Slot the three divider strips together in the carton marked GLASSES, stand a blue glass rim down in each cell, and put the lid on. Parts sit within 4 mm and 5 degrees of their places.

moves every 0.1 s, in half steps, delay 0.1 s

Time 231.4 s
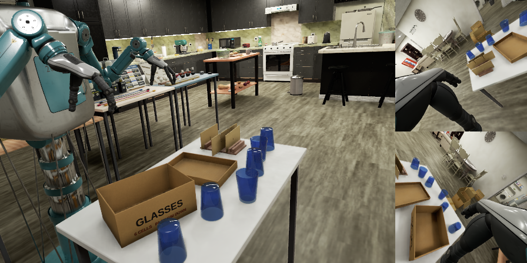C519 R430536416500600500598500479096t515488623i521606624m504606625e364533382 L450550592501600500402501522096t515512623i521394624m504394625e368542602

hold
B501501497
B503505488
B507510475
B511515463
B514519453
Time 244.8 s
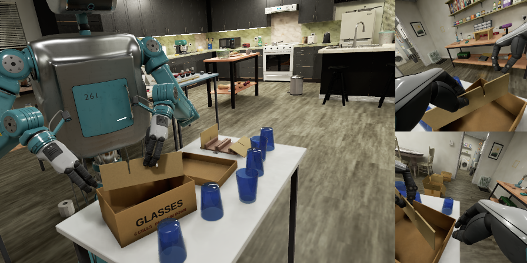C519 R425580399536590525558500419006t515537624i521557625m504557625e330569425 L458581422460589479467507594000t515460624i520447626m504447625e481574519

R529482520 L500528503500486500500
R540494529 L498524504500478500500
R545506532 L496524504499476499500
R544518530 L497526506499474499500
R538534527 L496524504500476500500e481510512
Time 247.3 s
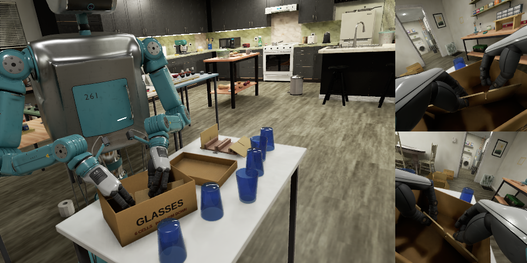C519 R442606412536590526558500419009t512534625i521558625m504557625e341578436 L457606423468589469442507581000t514462625i521450625m504445626e472580529

Rt501499500
Lt504486495
R500484500t502500500
R501460499t502501500
R503446497t502501500
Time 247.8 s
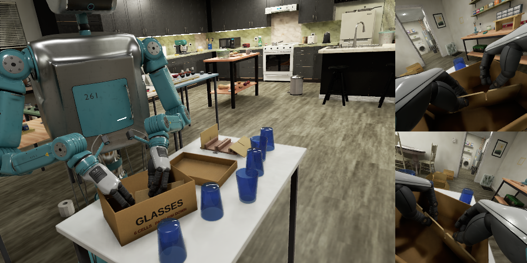C519 R442602412536590526558500419009t514534625i521558625m504557625e341578435 L457606423468589469443507581000t514461624i521449625m504445626e472580529

R503446497t501502500
R501464499 Lt503489496i499507497
R500484500t500502500
hold
hold
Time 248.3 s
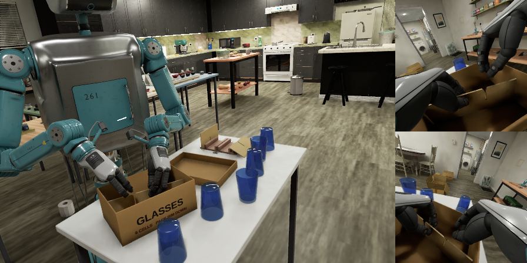C519 R443594411536590526558500419007t515536625i521558625m504557625e343577433 L457606423468589469442507581000t515460624i521448625m504446626e472580529

L499498501500496500500
L499496501500492500500
L499498501501488499500e490502498
L499500501501486499500
L499500501500486500500e496502498
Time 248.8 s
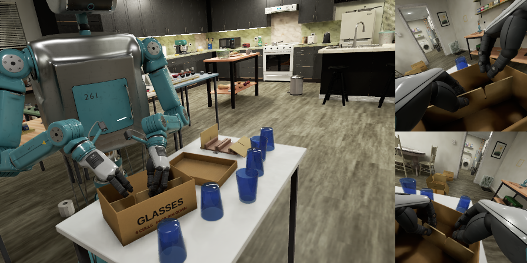C519 R443594411536590526558500419006t515536625i521558625m504557625e343577433 L457606424471590467436507577000t515460624i521448626m504447626e469581529

L496500501500488500500e500500497
L497500503499488499500e500500497
L499500501499488499500
L499506501501490499500e502500496
L499508501
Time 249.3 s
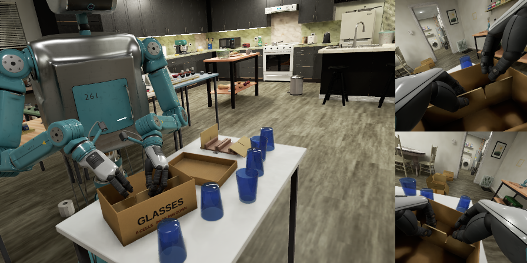C519 R443594411536590526558500419006t515536625i521558625m504557625e343577433 L456606424475590464428507569000t515460624i521448626m504447626e469581528

L500506500500498500500
Le503498500
hold
hold
hold
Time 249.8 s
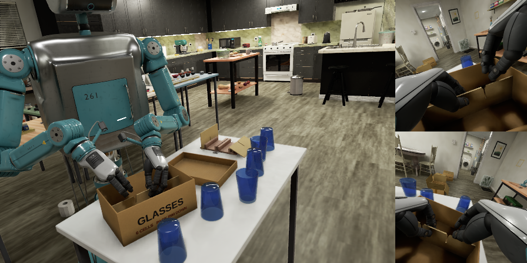C519 R443594411536590526558500419006t515536625i521558625m504557625e343577433 L456606424475590464428508569000t515460624i521448626m504447626e470581528

L499500501499502499500
L499496501497502497500
L499496501496504496500
L499498501493506495500
L500502503493506495500
L501506501496504496500
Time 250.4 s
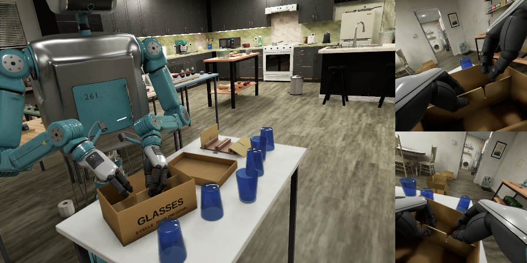C519 R443594411536590526558500419006t515536625i521558625m504557625e343577433 L456605424476589461430512570000t515460624i521448626m504447626e470581529

L500504500
L500502500500502500500
hold
hold
hold
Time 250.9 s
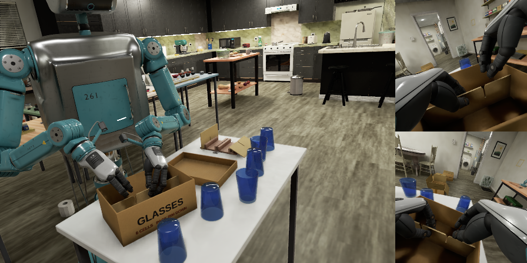C519 R443594411536590526558500419006t515536625i521558625m504557625e343577433 L456606424477589460432514572000t516460624i521448626m504447625e471581531

R499504501500496500500 L500498500
R497510506500494500500 L500496500
R497516506 L501496499501506501500
R498522504500498500500 L501496499503512503500
R499524501 L501500499503510503500
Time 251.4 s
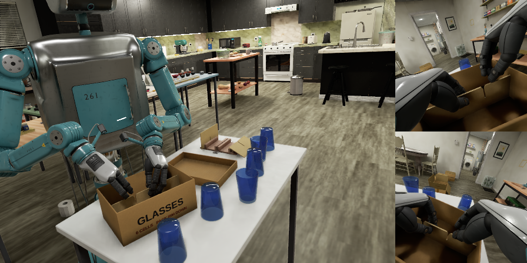C519 R442597412535590527561500420006t515536625i521558625m504557625e342577433 L456605424475589462434513574000t516460624i521447626m504447625e472580530

R500524500
R500522500 L500502500
R500522500 L500502500500498500500
R500522500 L500504500
R500520500
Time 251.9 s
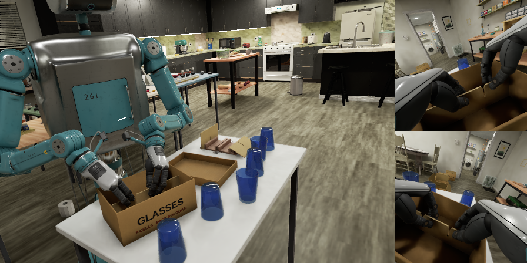C519 R442603412535590527561500421006t515536625i521558625m504557625e341577435 L456606424473589463435512575000t516460624i521447626m504447625e474580530

R500514500 L500502500
R500508500
R500504500
hold
hold
L500502500t502492498i499506498
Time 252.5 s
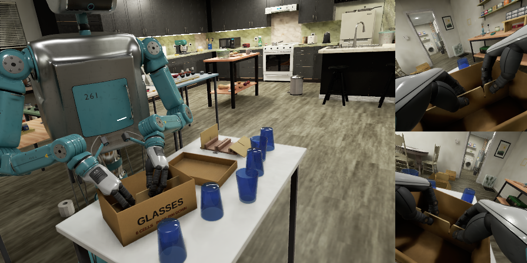C519 R442606412535590527561500421006t515536625i521558625m504557625e340578436 L456606424473589463435512575000t516461624i521447626m504447625e474580530

L500504500t501497499i500502499m500501499
Lt500501500i500499500m500499500
Lt500501500i500499500m500498500
Lt500502500i500498500m500498500
Lt500502500i500498500m500497500
Lt500506500i500492500m500494500
L500496500t500511500i500488500m500489500
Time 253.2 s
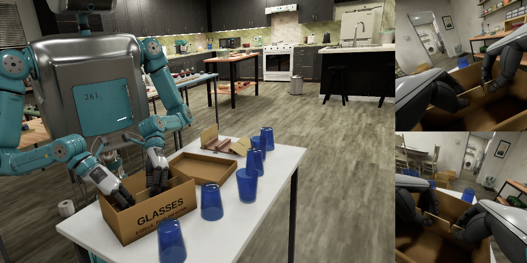C519 R442606412535590527561500421006t515536625i521558625m504557625e340578436 L456606424473589463435512575006t516464624i521443626m504443625e473580530

L500476500t500512500i500487500m500488500
L500452500e515492486
L500438500
L500438500
L501444504501502499500
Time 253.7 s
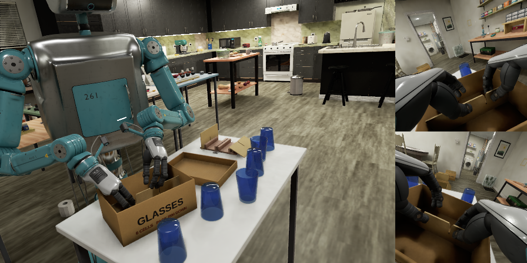C519 R442606412535590527561500421006t515536625i521558625m504557625e340578436 L457596424474589463435512575030t516476624i521430626m504431625e476579528

L504454513503506497500
L514468533505516493500
L523480555506528489500
L528486572508540482500
L531488578511548479500
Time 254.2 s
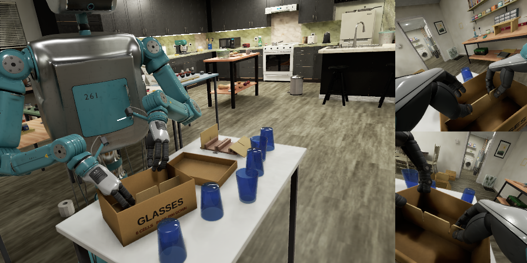C519 R442606412535590527561500421006t515536625i521558625m504557625e340578436 L461587436475593472452514587031t516476624i521430626m504431625e487573533

L529490576512552478500e585438557
L527492573512552478500e580432554
L527494573512552478500
L527496573512554478500
L527496573511556479500
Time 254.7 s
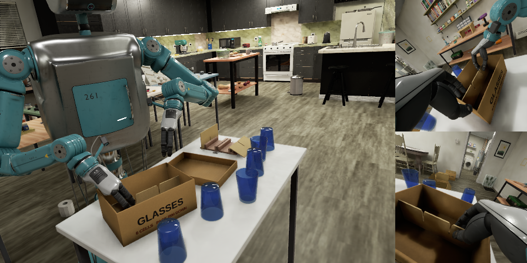C519 R442606412535590527561500421006t515536625i521558625m504557625e340578436 L468585456488599491500509600031t516476624i521430626m504431625e506556548

L527498573509556483500
L527500573506556486500
L527500573506556489500
L528500575503558492500
L528502575502560496500
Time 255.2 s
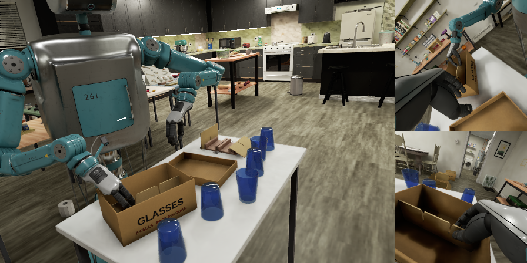C519 R442606412535590527561500421006t515536625i521558625m504557625e340578436 L475585474498600500546501589031t516476624i521430626m504431625e513540561

L528504575501560499500
L528504575501560499500
L528504575501560501500
L525506575501560501500
L527506573501560501500
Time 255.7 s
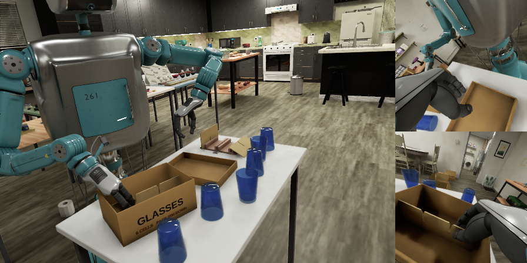C519 R442606412535590527561500421006t515536625i521558625m504557625e340578436 L483586496500600500588500548031t516476624i521430626m504431625e513524574

L527506573500560500500
L528508575500560500500
L528508575501560501500
L528510575501560501500
L529510576501560499500
